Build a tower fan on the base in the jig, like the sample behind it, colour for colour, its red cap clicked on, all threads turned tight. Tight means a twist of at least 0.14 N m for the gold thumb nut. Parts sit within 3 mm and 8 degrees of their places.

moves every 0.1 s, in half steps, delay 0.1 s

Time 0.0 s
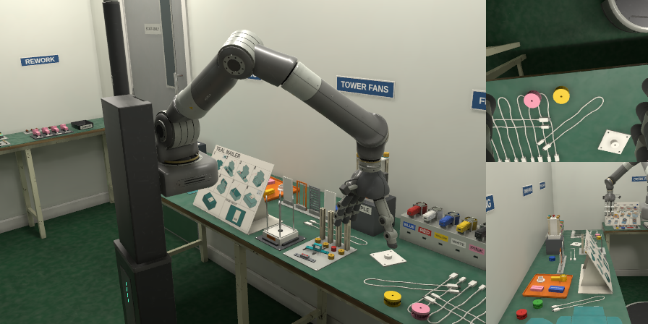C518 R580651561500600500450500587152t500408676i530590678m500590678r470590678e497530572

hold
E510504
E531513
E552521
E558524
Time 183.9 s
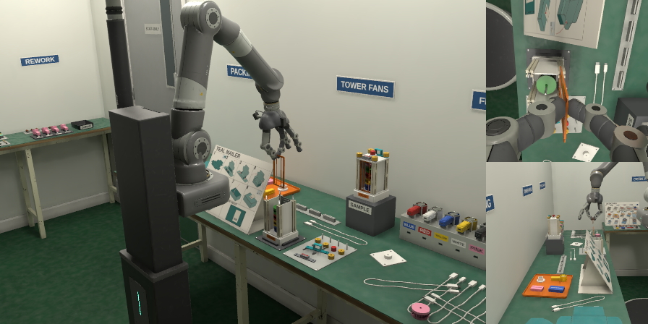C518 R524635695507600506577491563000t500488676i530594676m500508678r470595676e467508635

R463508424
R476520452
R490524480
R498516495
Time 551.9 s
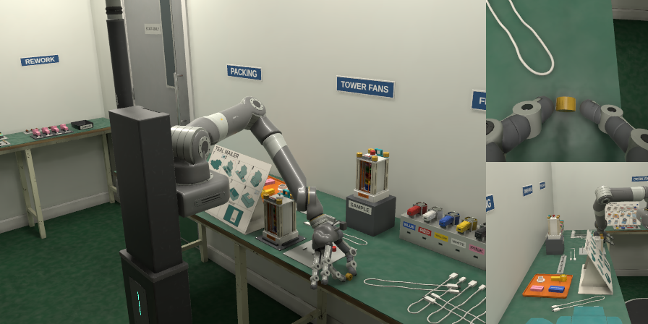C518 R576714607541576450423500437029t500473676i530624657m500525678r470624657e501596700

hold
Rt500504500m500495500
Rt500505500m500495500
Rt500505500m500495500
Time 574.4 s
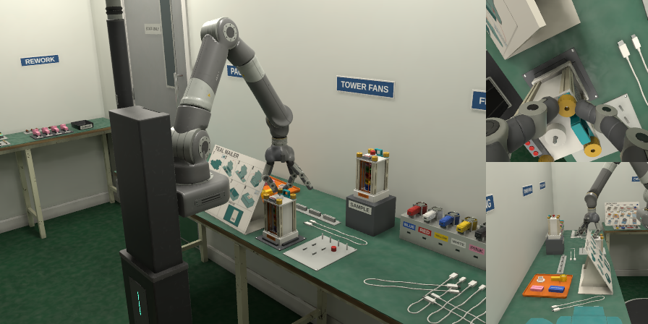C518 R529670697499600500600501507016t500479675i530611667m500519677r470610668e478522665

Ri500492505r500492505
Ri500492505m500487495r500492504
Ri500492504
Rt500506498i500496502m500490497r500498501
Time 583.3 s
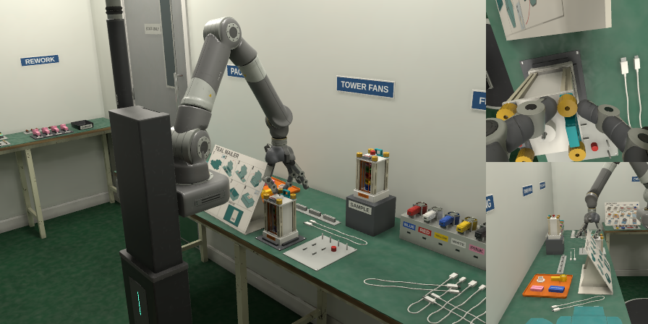C518 R529670697500600500587500550021t500477676i530607671m500521678r470599674e482521662

R500500500500420500500e513498486
R500500500500438500500
R500500500500472500500i500505496r500509495
R501498498500494500500t500499500i500510493m500501500r500515491
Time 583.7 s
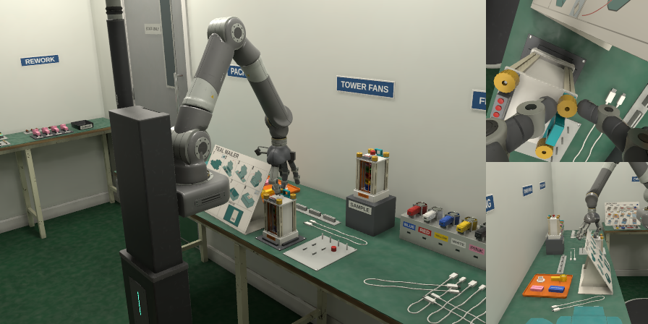C518 R529670697500600500546500589021t500477676i530608671m500521678r470599674e485521659

Ri500510492r500514492
R500500500i500507495r500509494
Rt500505500i500509492m500496500r500513490
Rt500505500
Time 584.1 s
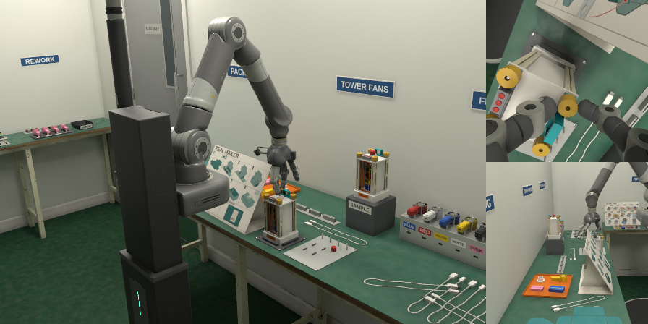C518 R529670697500600500543500590023t500476676i530617663m500522678r470614665e485521658

R498500499499520502500m500496500
R498500499499552502500t500502499m500497499r500501498
R500500500500574500500t500504498i500502499m500491497r500497502
R500500500500582500500t500508496i500497502m500486494r500493506
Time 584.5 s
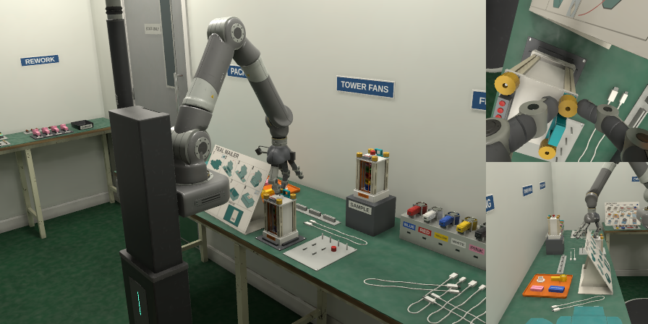C518 R529670697499600500559500580018t500479676i530620661m500521678r470624658e484521659

R500500500500582500500i500493505r500492506
R500500500500580500500t500509497i500492506m500485495r500492506
R500498500500580500500i500492506m500486495r500492506
R500498500500580500500i500492505r500492505
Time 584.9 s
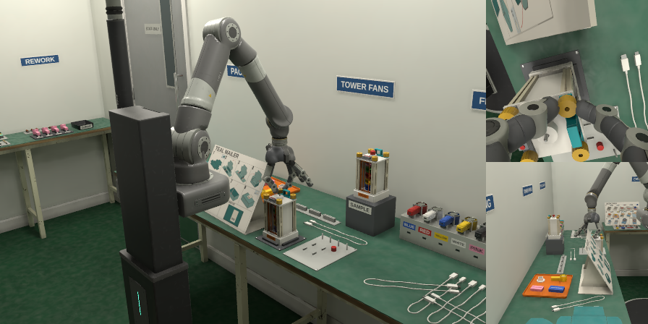C518 R529670697499600500595500530016t500479675i530614665m500519677r470615664e480522664

R500500500500562500500i500492505r500492505
R500500500500530500500i500492505r500492505
Ri500492504r500492505
Rr500492505
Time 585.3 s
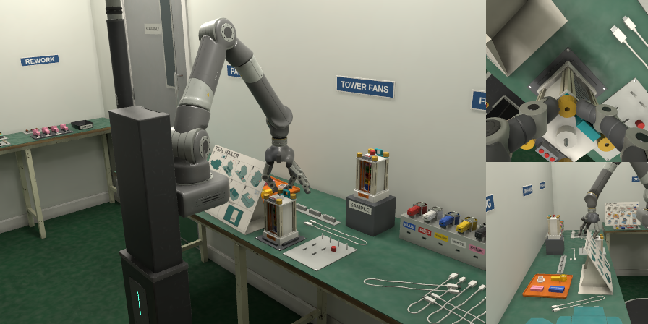C518 R529670697499600500599501486016t500479675i530605672m500519677r470606670e477522667

Ri500496502r500493504
Rt500505499i500501500m500493498r500499500
R501500498499498497500t500499500i500503499m500499500r500504497
R499500497499480497500t500499500m500501500
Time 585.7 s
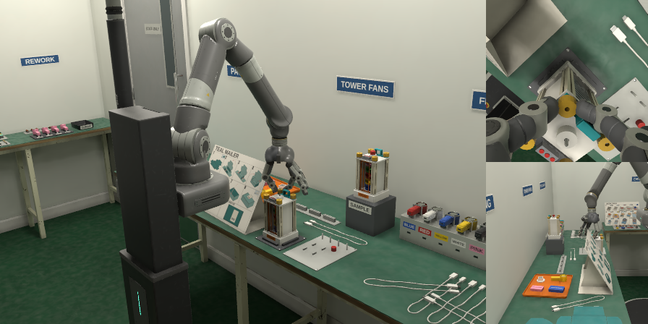C518 R529670697499600500599501486017t500479676i530599674m500519678r470598675e477522667

R498500499500448500500t500498500m500503500r500504498
R500500500499426502500
R502500501500420500500
R500500500500418500500
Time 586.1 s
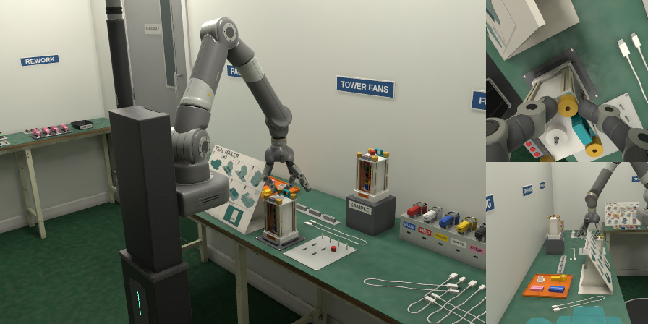C518 R529670696500600500598500521022t500477676i530602674m500522678r470603672e479522664

R498498499500418500500t500499500i500505497r500505497
R500498500500420500500i500512492r500511493
R500500500500420500500
R500500500500438500500t500499500i500511492r500510493
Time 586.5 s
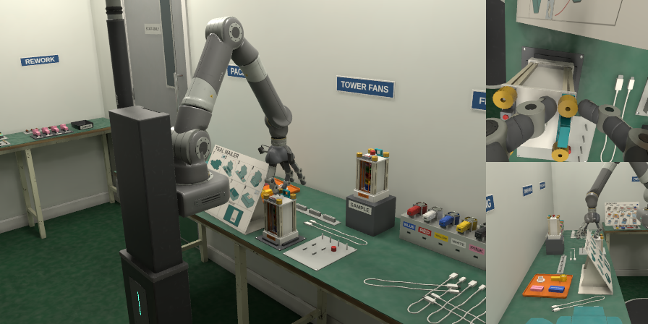C518 R528670697501600500567500575023t500476676i530606671m500522678r470608669e484521660

R501500498500472500500i500510493r500509493
Ri500509493r500508493
Ri500506495r500506495
hold
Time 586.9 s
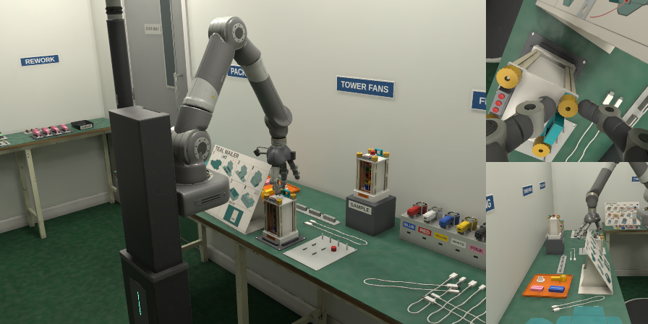C518 R529670696501600500543500590024t500476676i530621660m500522678r470620661e486521658

R500500500t500505500i500505496m500496500r500503498
R500500500499500502500
R499500502499518502500m500499500
R500500500500552500500t500502499i500501499m500496499r500499501e483502518
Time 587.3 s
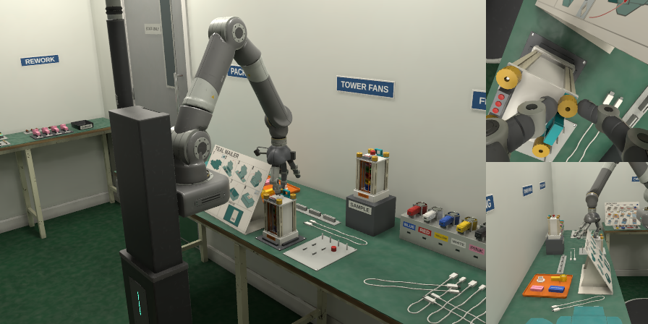C518 R529670697500600500543500590020t500478676i530623659m500521678r470625657e486521658

R500500500500576500500t500505497i500496503m500490496r500495505
R499500502500582500500t500508496i500493506m500486494r500493506
R500500500500580500500i500492506r500492506
R500500500500580500500t500509497i500492506m500486495r500491507
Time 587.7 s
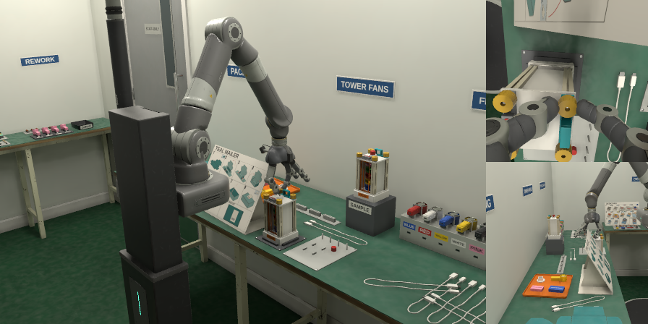C518 R529670697500600500577500564017t500479675i530622659m500520678r470623659e482521662

R500498500500582500500i500492506m500487496r500494505
R500498500501582498500i500492505r500497502
R500500500501562498500i500492505r500498501
R500498500500528500500i500492505r500498501
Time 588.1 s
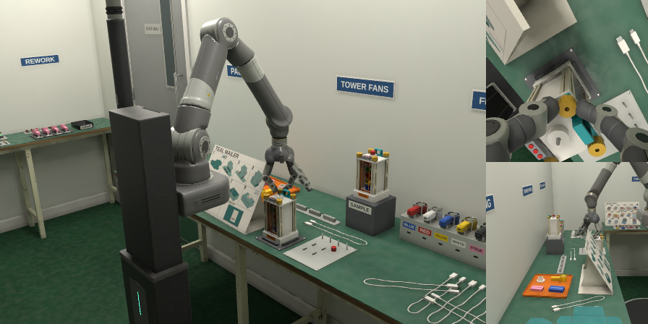C518 R529670697500600500600500499016t500479675i530611668m500519677r470609669e478522666

Ri500492505r500496502
Ri500492505r500495503
hold
Rt500504499i500499500m500493498r500499501
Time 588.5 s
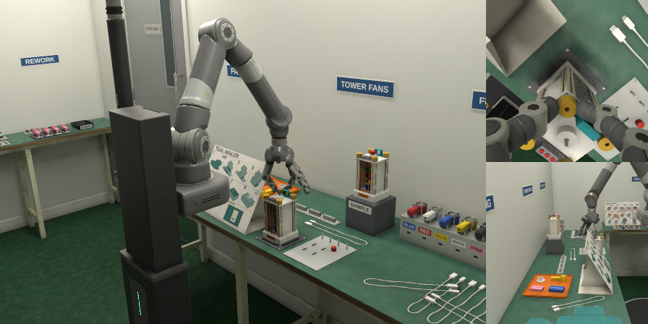C518 R529670697500600500599500486016t500479675i530601674m500519678r470605672e477522667

Rt500499500i500504498m500499500r500503498
R501500498500480500500t500499500i500505497m500501500r500503498
R501500498500448500500t500498500m500502500
R500500500500426500500
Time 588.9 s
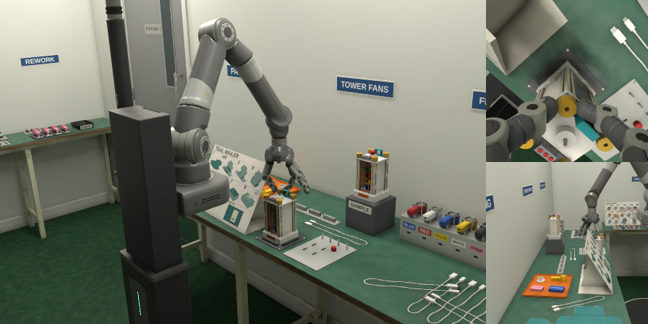C518 R529670697500600500600500493019t500478676i530602673m500520678r470606671e477522666

R500500500500420500500
R500500500500418500500
R500498500500418500500
R501498498500420500500t500499500i500507496r500506496
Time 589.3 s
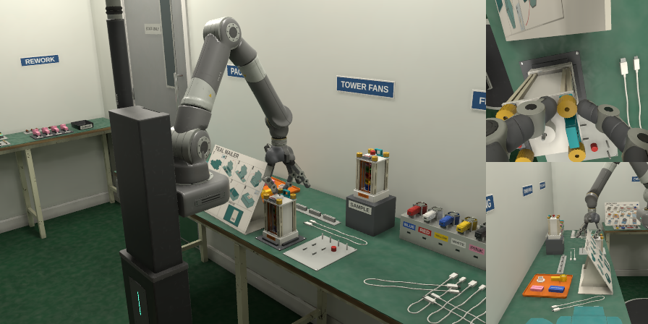C518 R529670697500600500586500550021t500477676i530604672m500521678r470606671e482521662

R501500498500420500500
R500502500500438500500i500508495m500501500r500507495
R500500500500472500500
Ri500508494r500507495
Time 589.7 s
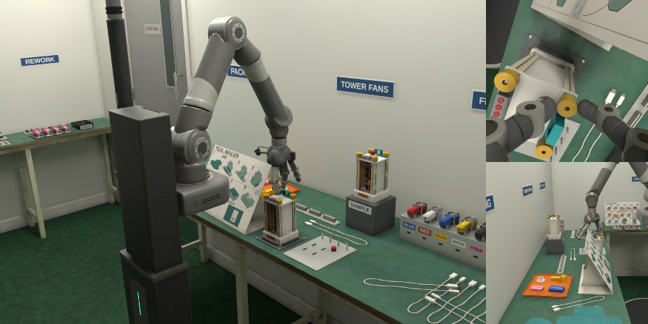C518 R529670697500600500545500589022t500476676i530610668m500522678r470612667e486521658

Rt500499500i500509493r500508494
Ri500509493r500508494
Rt500505500i500508493m500495500r500506495
Ri500505496
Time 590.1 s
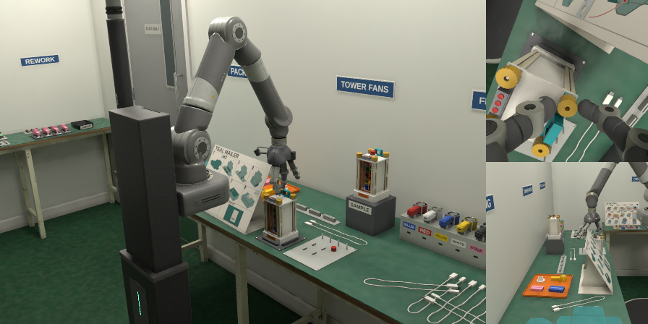C518 R529670697500600500543500590024t500475676i530620661m500522678r470621660e486521658

R500500500499518502500t500501500m500499500
R498500499499552502500t500502499i500499501m500495498r500500499
R500502500500574500500t500506497i500495504m500489495r500496504
R500500500500582500500t500509496i500492507m500485494r500493506e474504525
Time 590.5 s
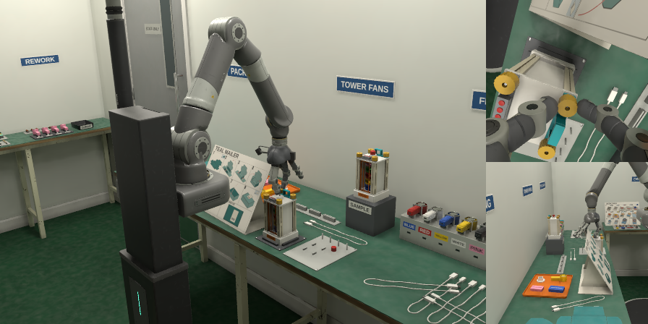C518 R529670697499600500559500581019t500478676i530625657m500520678r470624658e485521659

R500500500500582500500t500508497i500492506m500487495r500492506
R498500499500580500500t500508497i500492506m500486495r500492506
R500498500500580500500i500492506r500492506
R500498500498580499500i500492505r500492505
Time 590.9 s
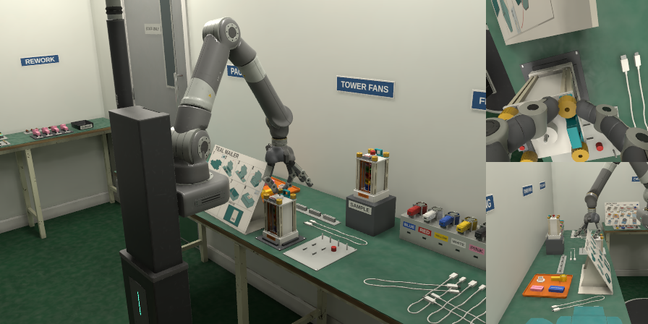C518 R529670697500600500595500530016t500479675i530615665m500519677r470615665e480522664

R500498500498562499500i500492505r500492505
R500500500500530500500i500492505r500492505
Ri500492505r500492505
Ri500493504r500492505
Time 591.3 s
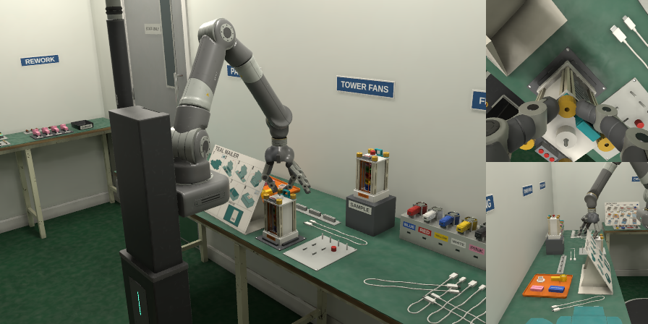C518 R529670697500600500599500486016t500479675i530606671m500519677r470606671e477523667

hold
R498498499t500504499i500501500m500493498r500499500
Rt500499500i500504498m500499500r500504498
R499498497500480500500t500498500i500503498m500501500r500505497
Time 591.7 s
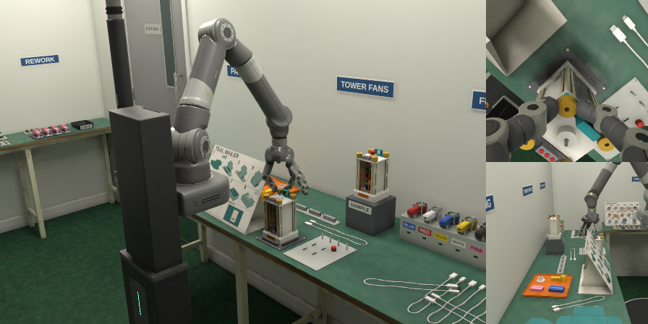C518 R529670697500600500599500486017t500479675i530601674m500519678r470599675e477523667

R501500498500448500500t500498500m500502500
R500500500500426500500
R500500500500418500500
R500498500500418500500
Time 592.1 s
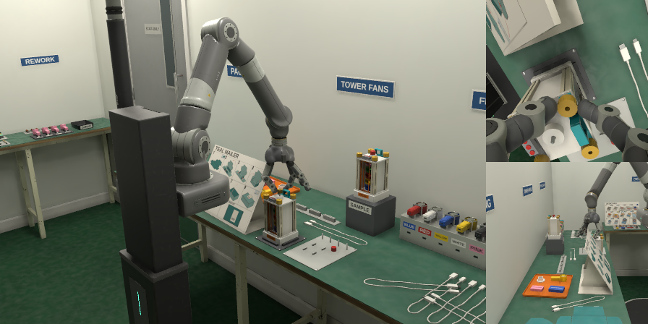C518 R529670697500600500596500528022t500477675i530603673m500522678r470603672e479522664

R500498500500420500500
R500500500500420500500
R500500500500418500500
R500500500500438500500
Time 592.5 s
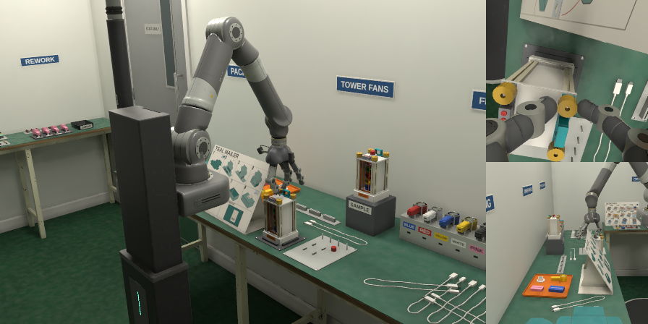C518 R528670697500600500567500574022t500477675i530603673m500522678r470603672e484521660

R501500498500472500500i500506496r500506497
Rt500499500i500513492r500512492
hold
hold
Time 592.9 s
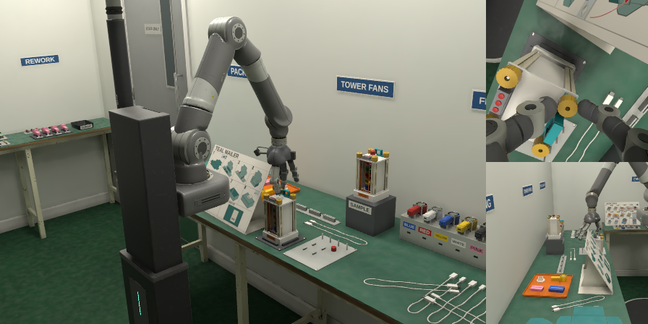C518 R529670697500600500543500590022t500476675i530612667m500522678r470611668e486521658

R500500500t500504500i500510491m500495500r500512490
R500500500502506501500i500509492r500510492
R500500500502536501500m500501500
R500500500499566502500t500502499i500505495m500496498r500502499
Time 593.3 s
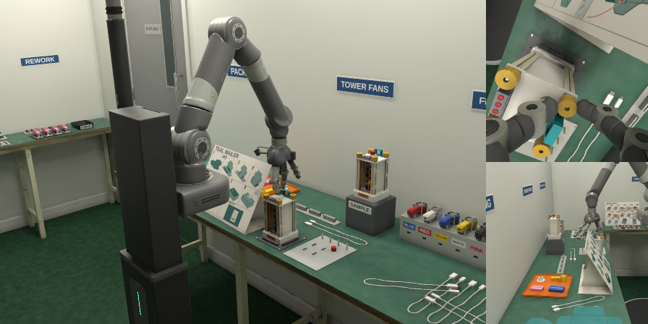C518 R529670697500600500545500589019t500478676i530619662m500520678r470622659e486521658

R499500502499578502500t500505498i500501499m500489496r500494505
R499500502500582500500t500507497i500496503m500484494r500493506
R498500499500582500500t500508497i500494505m500486495r500492506
R498500499500580500500t500509497i500494505m500486495r500492506
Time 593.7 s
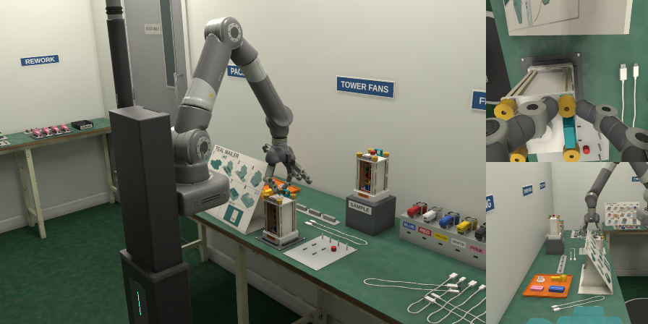C518 R529670697500600501586500552017t500479675i530617663m500519678r470620661e482521661

R500500500498580499500i500496503r500492506
R500500500498576499500i500496502r500492505
R500500500500546500500i500497502r500492505
Ri500497502r500492505
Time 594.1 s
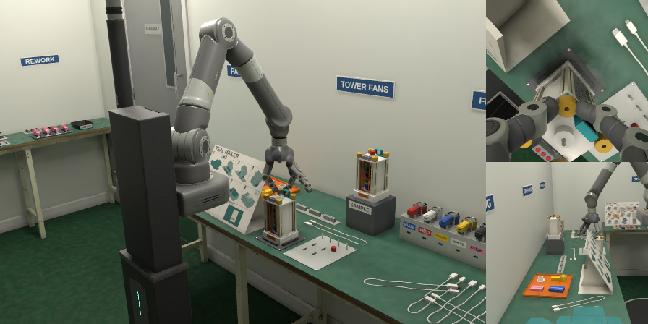C518 R529670697500600500599500489016t500479675i530609669m500519678r470609669e478522666

Ri500495503r500492505
Ri500497502r500492504
Rt500506498m500489497r500496502
Rt500502499i500502499m500496499r500502499
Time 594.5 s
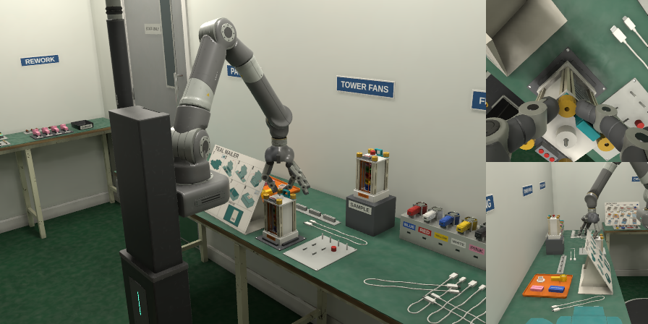C518 R529670697500600500599500487016t500479675i530606672m500519678r470599674e477522666

R500498500500494500500t500499500i500502499m500501500r500506497
R500500500500466500500t500498500m500502500
R501500498500436500500t500498500
R501500498500422500500
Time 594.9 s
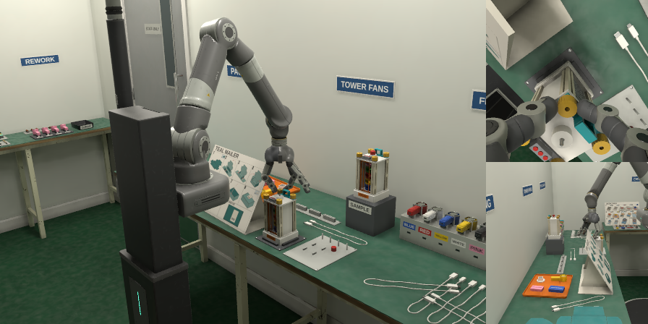C518 R528670697500600500600500505020t500477675i530608670m500521678r470604672e478522665

R500500500500418500500e513496486
R500498500500418500500
R500498500500420500500
R501500498500420500500
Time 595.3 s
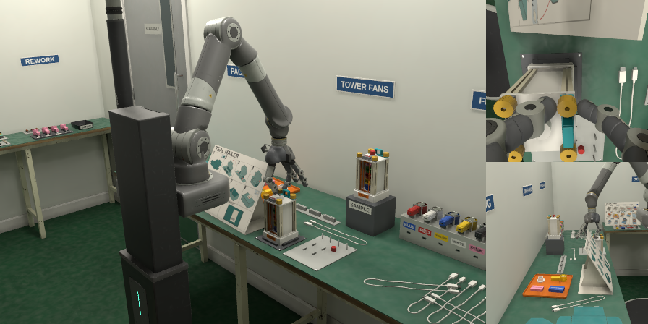C518 R529670697500600500578500563022t500476676i530608670m500521678r470604672e482521662

R500500500500424500500
R500500500500454500500
R500500500500486500500
hold
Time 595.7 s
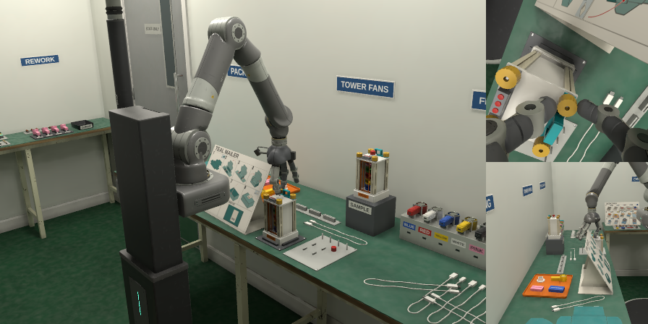C518 R529670697500600500543500590022t500476676i530608670m500521678r470604672e486521658

hold
Rt500503500i500517486m500496500r500520485
R500500500500506500500t500504500
R500500500500536500500m500499500
R498500499500566500500t500502499i500507494m500495498r500505496
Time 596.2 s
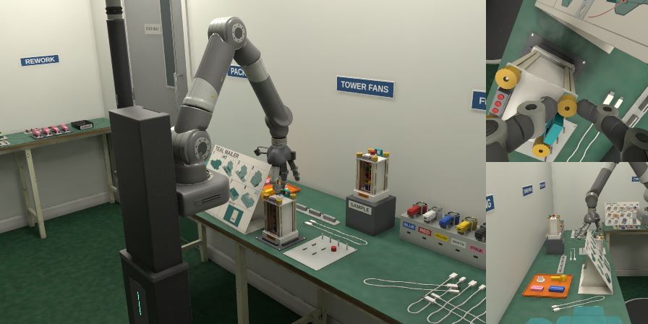C518 R529670697500600500545500589019t500478676i530617664m500520678r470618662e485521658

R498500499500580500500t500505498i500502499m500489496r500495504
R500500500500582500500t500507497i500496503m500485494r500492506
R500500500500580500500t500507497i500492506r500492506
R500500500500580500500t500509497i500492506m500485494r500492506
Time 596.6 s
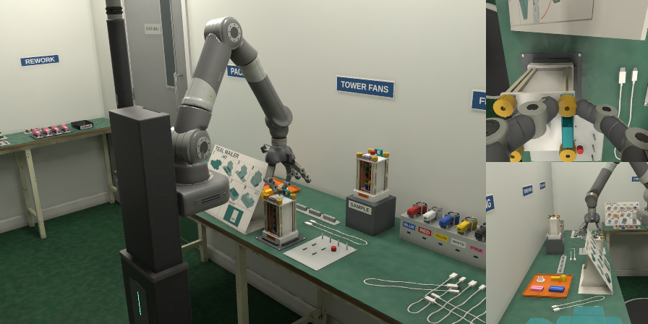C518 R529670697500600500586500551017t500479675i530619662m500519678r470619661e482521662

R500500500500580500500i500492506m500486495r500492505
R500498500500576500500i500492505r500492505
R500498500500546500500i500493504r500492505
R500500500500514500500i500495503r500493504
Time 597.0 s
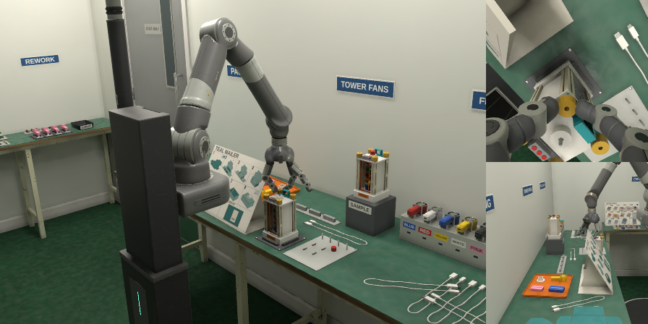C518 R529670697500600500600500493016t500479675i530609669m500518678r470609668e477522666

Rt500508497i500494503r500493504
Ri500494503r500493504
Rt500506498i500497502m500489496r500496502
Rt500502499i500502499m500496499r500501499
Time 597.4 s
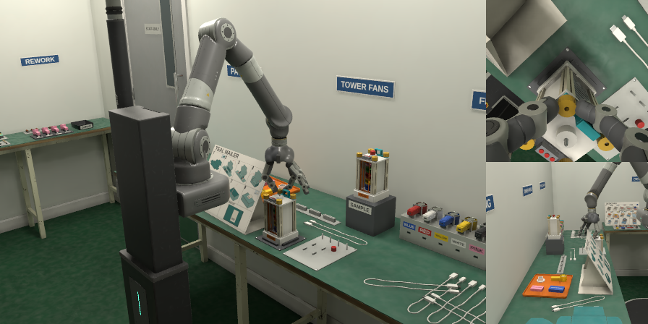C518 R529670697500600500599500486016t500479675i530601673m500519678r470601673e477522667

R500498500500494500500t500499500i500504498m500501500r500504498
R500500500500466500500t500498500m500502500
R500500500500434500500t500498500m500502500
R500500500500420500500
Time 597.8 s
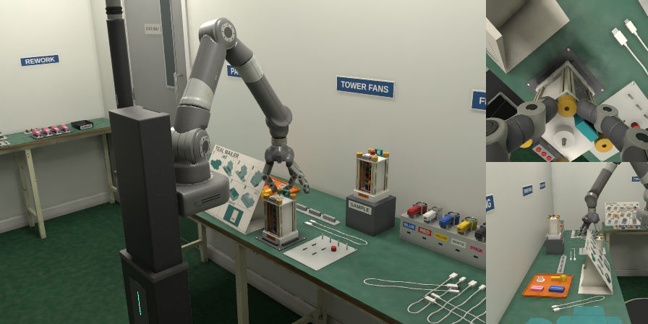C518 R529670697500600500600500498020t500477675i530604672m500520678r470603672e478522666

R500500500500420500500
R501498498500420500500i500502499m500501500r500502499
R501498498500418500500i500511493r500511493
R500500500500418500500t500499500i500514491m500501500r500514491
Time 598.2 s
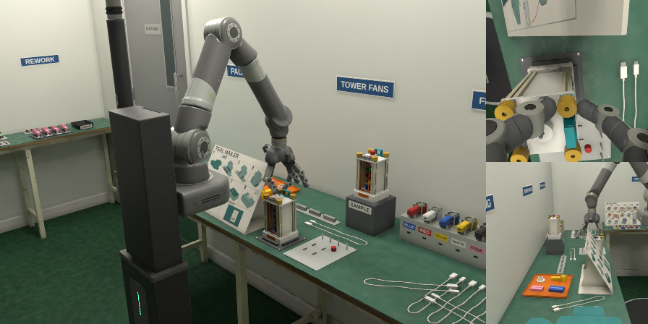C518 R529670697500600500583500556022t500476675i530605672m500521678r470604671e482521661

R500500500500426500500i500512491r500514491
R500500500500456500500i500508494r500510492
R498500499500486500500i500508493r500507494
Ri500509492
